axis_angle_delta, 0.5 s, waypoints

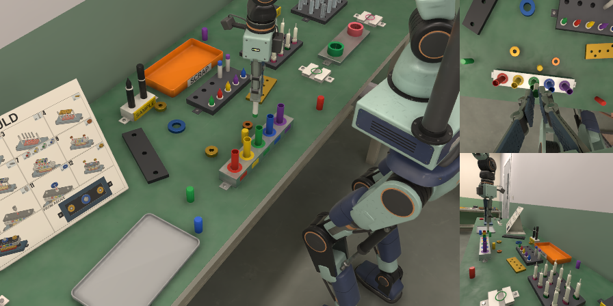R 302 287 191, 1 0 -100, 50 -86 0, 11. Base. Camera -387 1126 1051, 48 -52 -70, -73 -68 1

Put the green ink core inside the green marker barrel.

position: -1.8 0.5 -1.3; rotation: 0.17 0.99 -0.01 0.5; gripper: 0.0
base: 0.0 0.0 0.0
